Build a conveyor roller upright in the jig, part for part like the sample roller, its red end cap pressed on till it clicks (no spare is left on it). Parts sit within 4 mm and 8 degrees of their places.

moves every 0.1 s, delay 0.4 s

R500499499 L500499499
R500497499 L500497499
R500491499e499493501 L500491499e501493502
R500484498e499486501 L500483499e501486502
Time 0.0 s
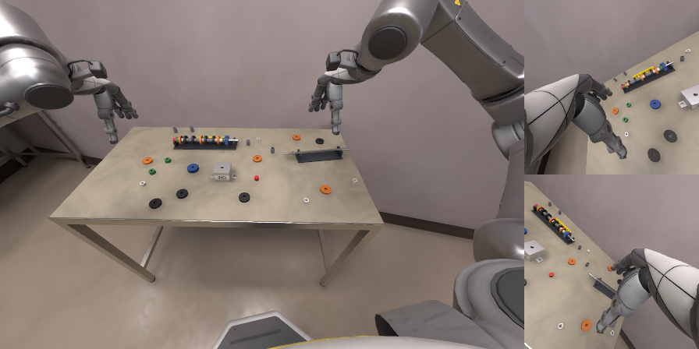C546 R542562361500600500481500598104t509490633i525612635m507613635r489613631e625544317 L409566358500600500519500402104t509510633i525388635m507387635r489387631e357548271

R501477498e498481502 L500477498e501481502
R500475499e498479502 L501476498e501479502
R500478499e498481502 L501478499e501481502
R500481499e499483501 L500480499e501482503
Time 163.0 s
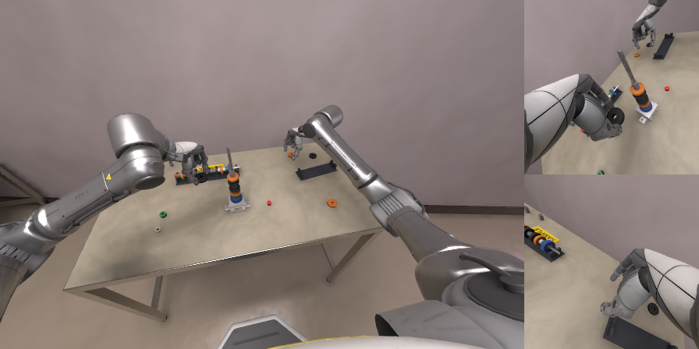C546 R531628406478597486463505593032t513518634i516584635m507547580r489544571e593607317 L454603348508600497474499403021t514475634i516425635m507451567r489454560e376592281

R537518528504515495500 L516476507500506499500t500489497
R537518528503516495500 L511484499501503499500t500489498
R536517527503516495500 L507490496t500489498
R530514523503513495500 L503495496t500489498
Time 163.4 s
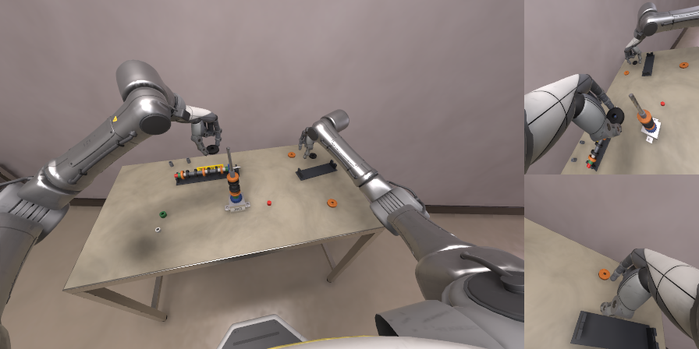C546 R550638420483598493488505599032t513518634i516584635m507547580r489544571e593606317 L464584363507600495449499414021t514474634i516424636m507451567r489454560e384578296

R523511517503509496500 L501497498t500488498
R512505509502505497500 Lt500488498
Lt500488498
Lt500488497
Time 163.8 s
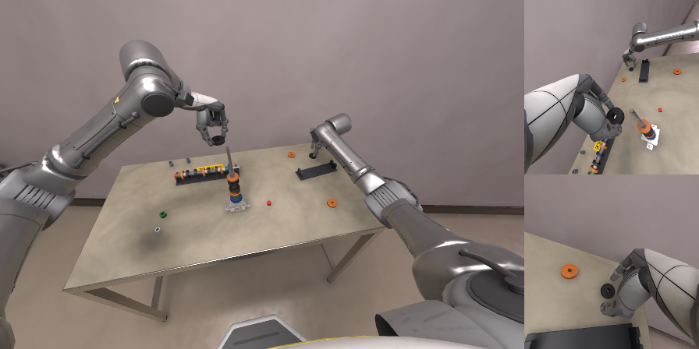C546 R567646433488599499511502599032t513518634i516584635m507547580r489544571e589604321 L469578363507600495445500416021t514475634i516424636m507451567r489454560e388573301

Lt500488497
Lt500488497
Lt500489498
Lt500489498
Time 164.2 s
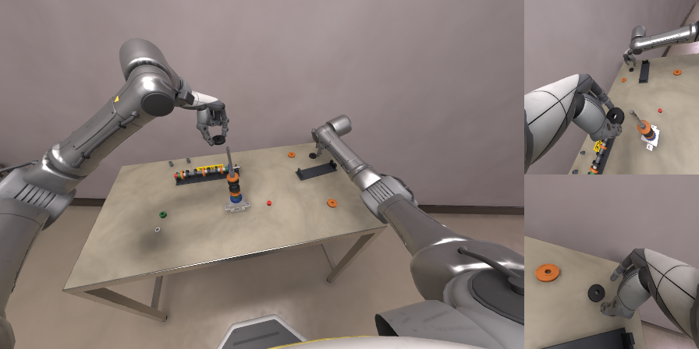C546 R572648437491600501517501599032t513518634i516584635m507547580r489544571e586602323 L469578363507600495445500416021t514475634i516424636m507451567r489454560e388573301

R498498499 L498499498t500489498i502512497
R497498499 Lt500488498
R498498499 Lt500488498
Lt500488498
Lt500487498
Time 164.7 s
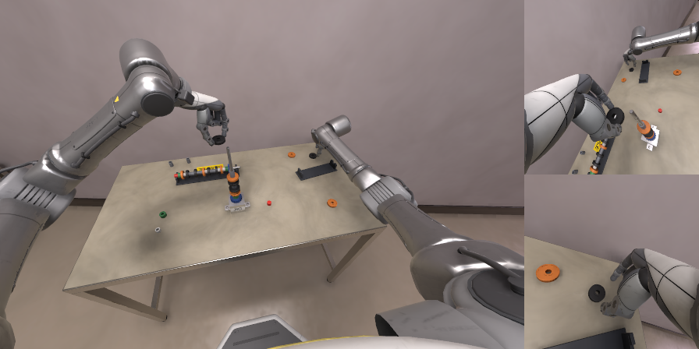C546 R572648437491600502517500599032t513518634i516584635m507547580r489544571e586602323 L469578363507600495445500416021t514475634i516424636m507451567r489454560e388573301

L501499498t500487497
L504499496t500487497
L508500493t500488497
L512500490t500488498
L514500489t500488498
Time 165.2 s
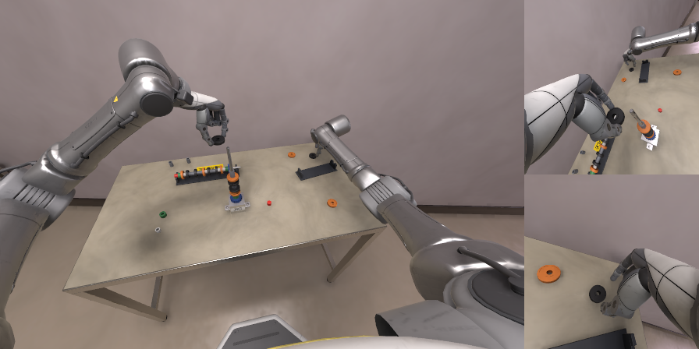C546 R571648437491600502517500599032t513518634i516584635m507547580r489544571e586602323 L469578363507600495445500416021t514475634i517425635m507451567r489454560e388573301

L512499491t500488498
L508499494t500488497
L503501496t500488497
L500504497t500488497
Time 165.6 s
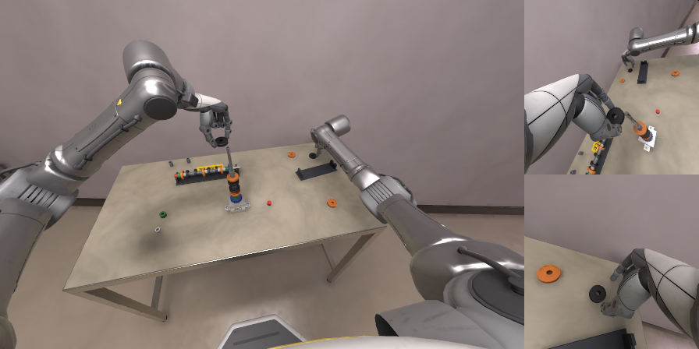C546 R571648437491600502517500599032t513518634i516584635m507547580r489544571e586602323 L472578360507600495445500416021t514475634i517424635m507451567r489454560e389573302

L499506498t500488498
L499508499t500488498
L499512499498500498500t500488498
L499516499496500495500t500488498
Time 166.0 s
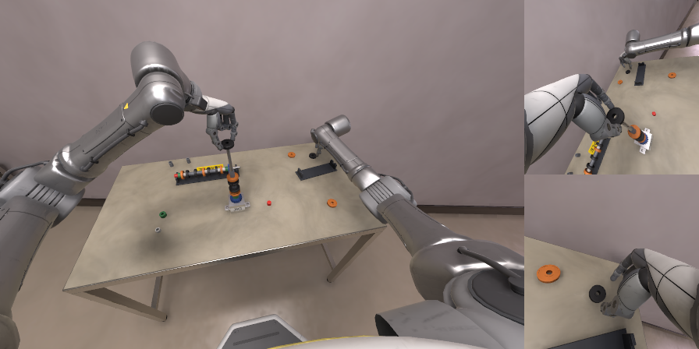C546 R571648437491600502517500599032t513518634i516584635m507547580r489544571e585602323 L476579358507600495446500416021t514475634i517424635m507451567r489454560e391574303

L498521500494500491500t500488498
L496525501493499487500t500488498
L496526501492499486500t500488497
L496526500492500487500t501488497
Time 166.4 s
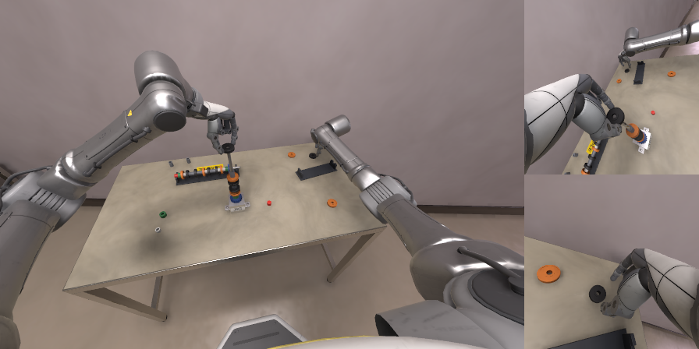C546 R571648437491600502517500599032t513518634i516584635m507547580r489544571e586602323 L476583358508599494445499416021t514475634i517424635m507451567r489454560e391577302

L497525500493500490500t501488497
L498522499496500493500t500492499i500507499
L499515499t500498500i500502500
L500508499t500501500i500499500
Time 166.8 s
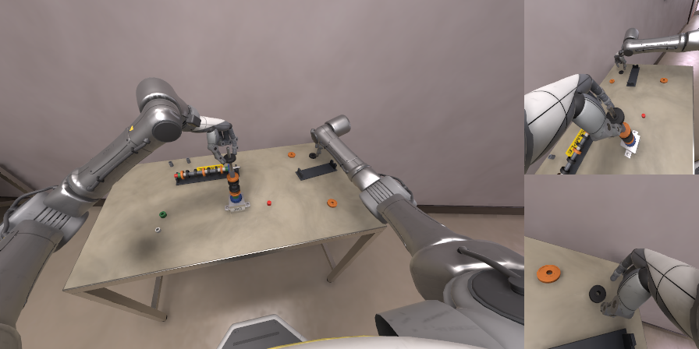C546 R571648437491600502517500599032t513518634i516584635m507547580r489544571e586602323 L476593358525595483446500416021t514475634i517424635m507451567r489454560e389588296

L500503499
Lt500501500i501499500
Lt500501500i500499500
Lt499504500i500496500
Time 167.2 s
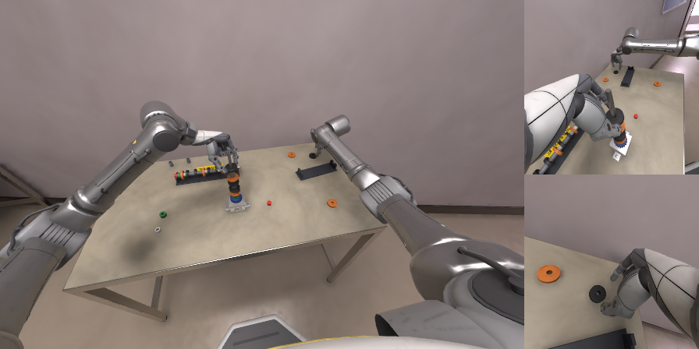C546 R571648437491600502517500599032t513518634i516584635m507547580r489544571e586602323 L475602358535591477446500416022t514475634i516424636m507451567r489454560e388595291

Lt499505500i499495500m500501505r500502504
Lm500502508r500503507
Lm500502508r500503507
L498498500m499500507r500501506
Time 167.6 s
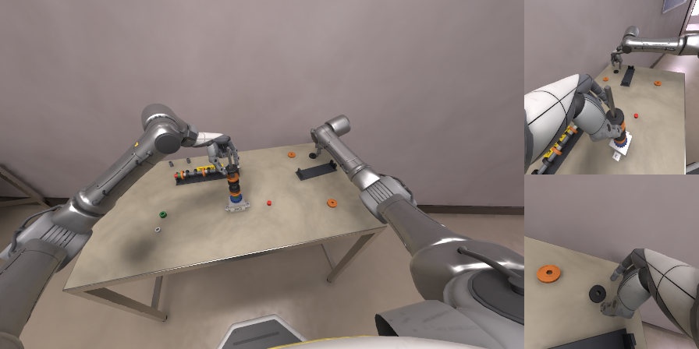C546 R571648437491600502517500599032t513518634i516584635m507547580r489544571e586602323 L475603358535591477446500416024t514477634i517422636m507451567r489454560e389596290

L494496502m499500505r500500504
L487493506
L477490513m500500502r500500502
L469493518500498501500t501496500i500504500
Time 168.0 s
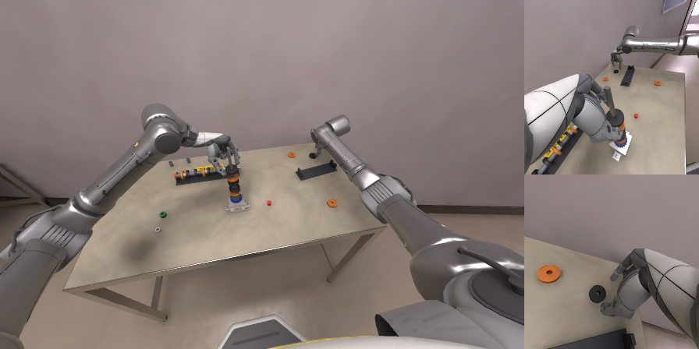C546 R571648437491600502517500599032t513518634i516584635m507547580r489544571e586602323 L475603358535591477446500416030t513482634i516418636m507453573r489456566e389596290

L465501521500495502500t501495500i500505500
L462510523500491503500t501495500i500505500
L461518523501488504500t501495500i500506500
L460522523501487505500t501496500i500506500
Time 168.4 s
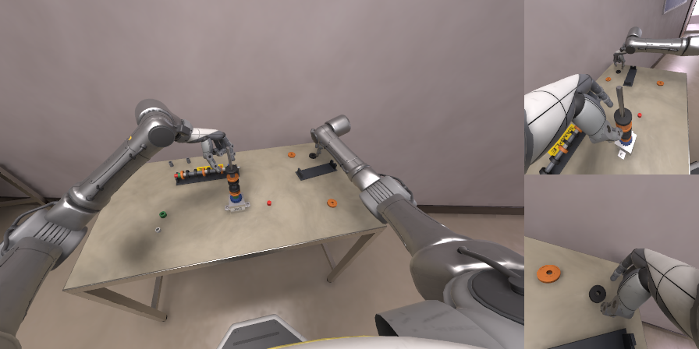C546 R571648437491600502517500599032t513518634i516584635m507547580r489544571e586602323 L470601362535591477446500416031t513482634i516417636m506453579r489457571e386593291

L460523523501486506500t501496500
L461524524501485506500i500503499
L461524524501486506500t501493498i501507498m500500498r500500498
L461524523501486506500t500498500i499500500m500500501r501500500
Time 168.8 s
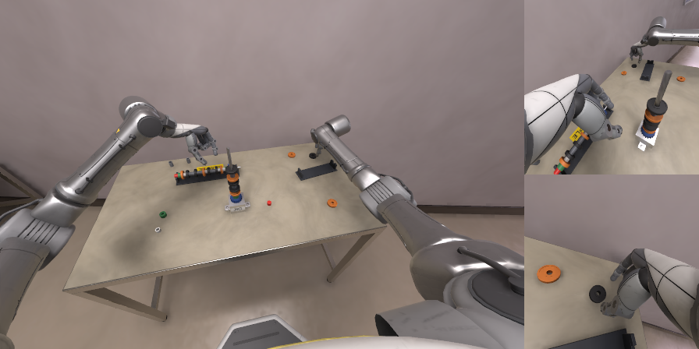C546 R571648437491600502517500599032t513518634i516584635m507547580r489544571e586602323 L454605372534592481456498410023t514477634i516422636m507453580r489457571e383591289

L461524524502485506500t500497500i500503500m500499500
L461524524502486506500t500495499i500505499m500500498r500499498
L462524523501486506500t500501500i500499500m500500501r499500500
L462524523501485506500m500500501r500500501
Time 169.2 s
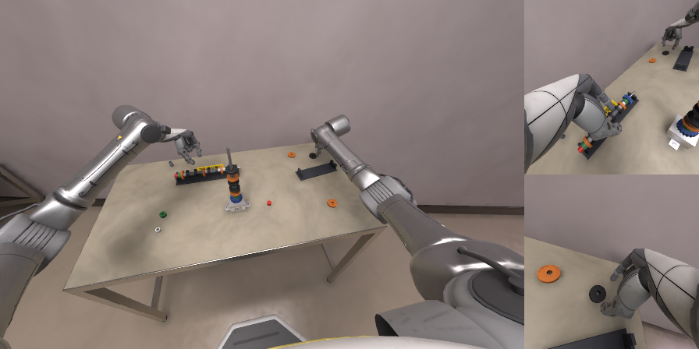C546 R571648437492600502517500599032t513518634i516584635m507547580r489544571e586602323 L436615383530595488476495403015t515472634i517428635m507453580r489457571e381592287

L462524524502485506500i499495501
L461524525502486506500
L462524524502486507500
L462524524501486507500
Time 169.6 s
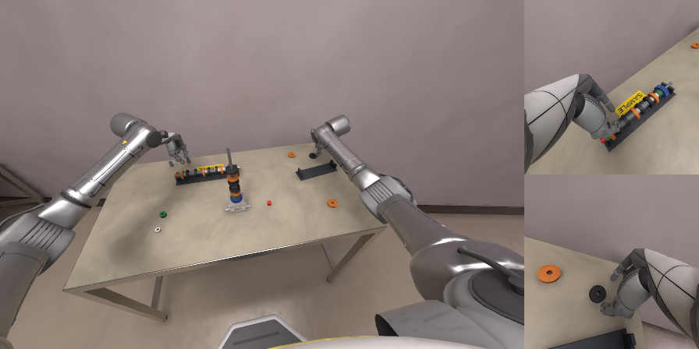C546 R571648437492600502517500599032t513518634i516584635m507547580r489544571e586602323 L419626395524597494497494400008t516467633i517432634m507453578r489456570e383593288

L462523525502486506500
L466521522502487506500
L475516516501490506500
L484509510501493504500
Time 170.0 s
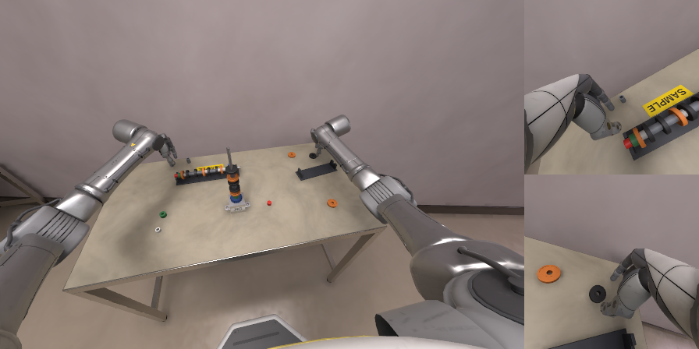C546 R571648437492600502517500599032t513518634i516584635m507547580r489544571e586602323 L401637406517598499518496402015t515471634i516427635m507453580r490457572e389593293

L493503503502496503500
hold
hold
L501499498
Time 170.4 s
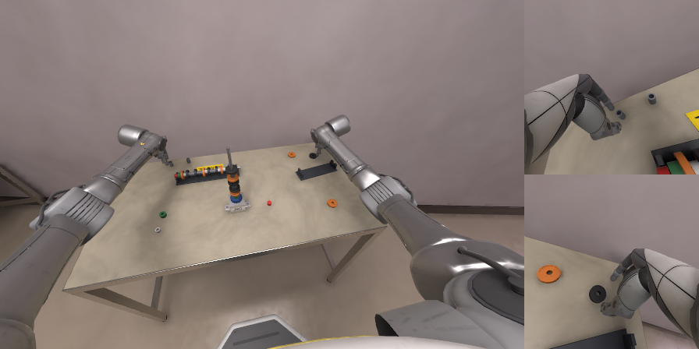C546 R571648437492600502517500599032t513518634i516584635m507547580r489544571e586602323 L386647416510599501536497407015t515471634i516427635m507453580r490457572e401588303

hold
hold
hold
hold
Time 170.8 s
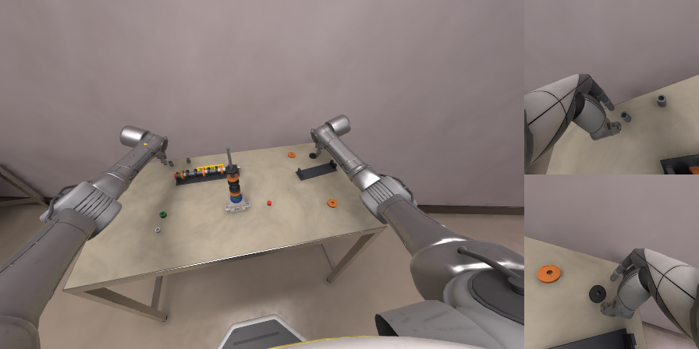C546 R571648437492600502517500599032t513518634i516584635m507547580r489544571e586602323 L384648417508600503539500408015t515471634i516427635m507453580r490457572e403588304

L501498496
L502497495
hold
hold
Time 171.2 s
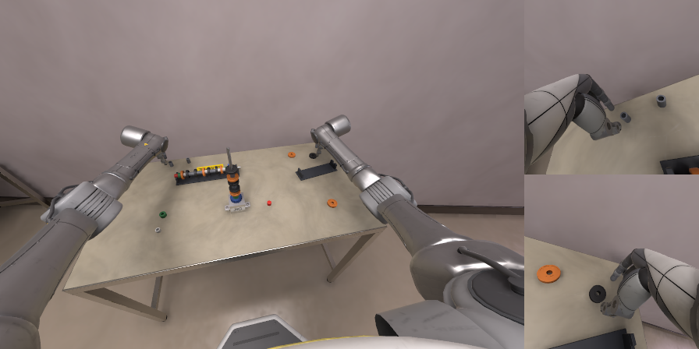C546 R571648437491600502517500599032t513518634i516584635m507547580r489544571e586602323 L384648417508600503539500408015t515471634i516427635m507453580r490457572e403588304

hold
L503504499
L506510500
L508515500
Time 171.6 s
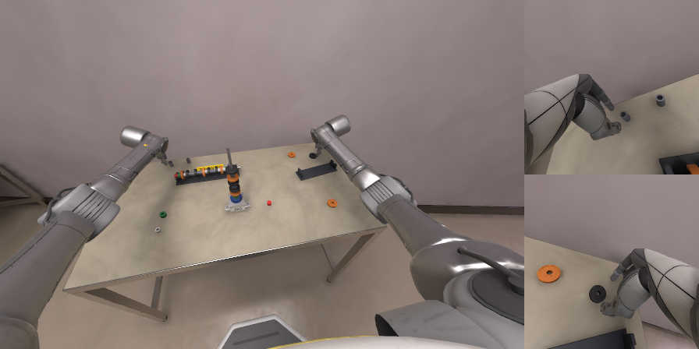C546 R571648437491600502517500599032t513518634i516584635m507547580r489544571e586602323 L384648417508600503539500408015t515471634i516427635m507453580r490457572e402588303

L507516500
L505512499
L503505497
L501501496
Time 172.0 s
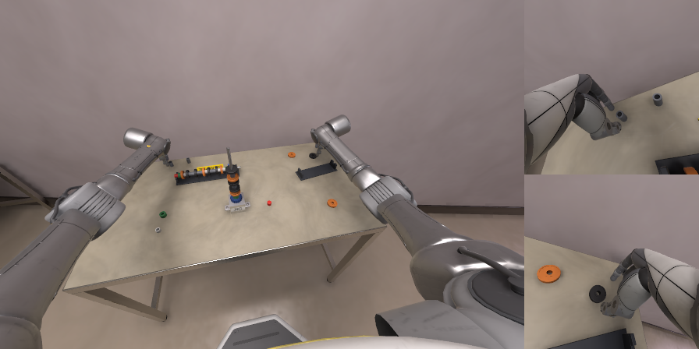C546 R571648437492600502517500599032t513518634i516584635m507547580r489544571e586602323 L386651417508600503539500408015t515471634i516427635m507453580r490457572e405588305

L501500495
hold
hold
hold
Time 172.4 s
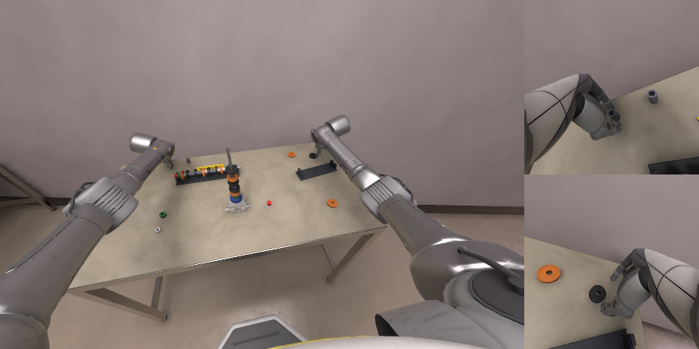C546 R571648437491600502517500599032t513518634i516584635m507547580r489544571e586602323 L387656418508600503539500408015t515471634i516427635m507453580r490457572e411588308

Li500499500
Lt500499500i500501500
L501499496t501495500i500504500
Lt501492500i500508500
Lt500498500i500503500
Lt500494499i501508498m500500499r500500498
L501499495t501488497i502514496m500500496r500500497
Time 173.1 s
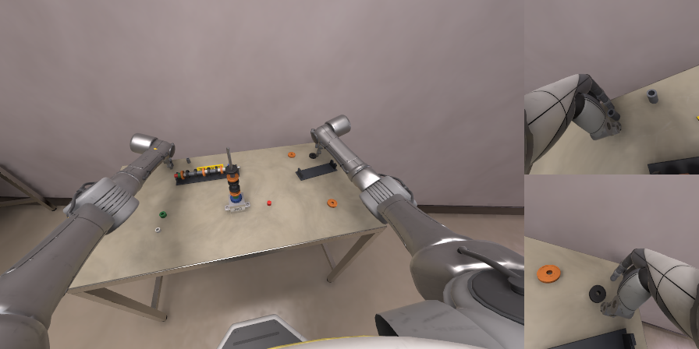C546 R571648437491600502517500599032t513518634i516584635m507547580r489544571e586602323 L387656418508600503539500408015t515471634i516427635m507453580r490457572e412588308

Lt502483495i503517495r500500497
Lt501485495m500500497r500500497
Lt501485495m500500497r500500497
Lt501485495m500500497r500500497
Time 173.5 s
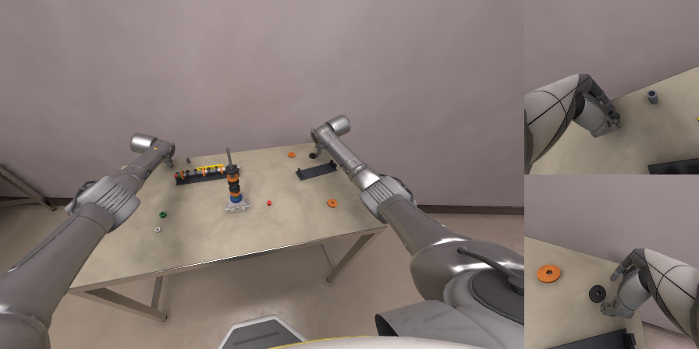C546 R571648437491600502517500599032t513518634i516584635m507547580r489544571e586602323 L387656419508600503539500408007t516466634i516432635m507453580r490457571e412587308

Lt501485495m500500497r500500497
Lt501485495i502514495m500500497r500500497
L502497496t501485495m500500497r500499497
L501492495t501485495m500500497r500499497
